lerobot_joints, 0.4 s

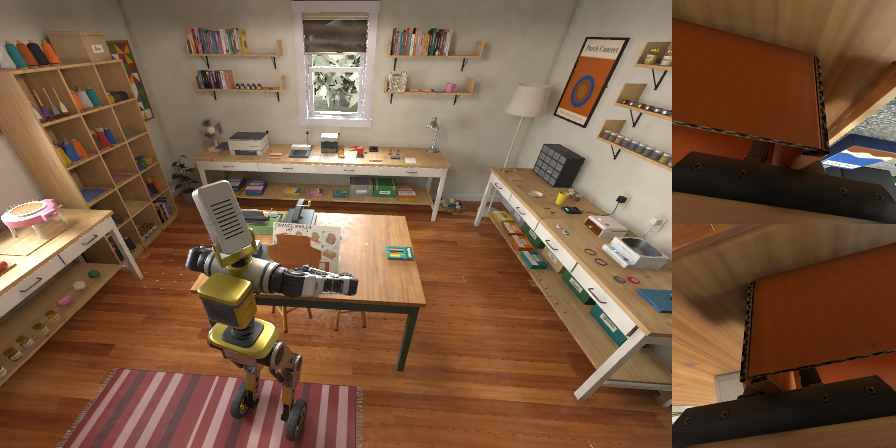R joints 52 39 -92 107 20 -63 75, 452 -114 22, 55 10 -83, -19 98 -1, 30. L joints 47 32 -89 111 14 -85 96, 410 107 22, 54 11 -84, -19 98 0, 30. Torso joints 433. Base. Camera -634 -618 1234, 79 25 -56, 31 -95 0
{"right_j1.pos": 52.5, "right_j2.pos": 39.0, "right_j3.pos": -91.7, "right_j4.pos": 107.1, "right_j5.pos": 19.8, "right_j6.pos": -62.9, "right_j7.pos": 74.6, "right_grip.pos": 27, "left_j1.pos": 46.7, "left_j2.pos": 32.0, "left_j3.pos": -89.5, "left_j4.pos": 110.5, "left_j5.pos": 14.3, "left_j6.pos": -85.1, "left_j7.pos": 95.6, "left_grip.pos": 27, "t1.pos": 433.3, "forward.pos": 0.0, "left.pos": 0.0, "turn_left.pos": 0.0}

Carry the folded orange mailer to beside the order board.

{"right_j1.pos": 51.7, "right_j2.pos": 39.5, "right_j3.pos": -91.8, "right_j4.pos": 108.0, "right_j5.pos": 17.4, "right_j6.pos": -63.1, "right_j7.pos": 75.8, "right_grip.pos": 27, "left_j1.pos": 46.4, "left_j2.pos": 31.9, "left_j3.pos": -90.1, "left_j4.pos": 111.2, "left_j5.pos": 12.4, "left_j6.pos": -86.1, "left_j7.pos": 96.3, "left_grip.pos": 27, "t1.pos": 432.4, "forward.pos": -0.2, "left.pos": 0.0, "turn_left.pos": 0.0}
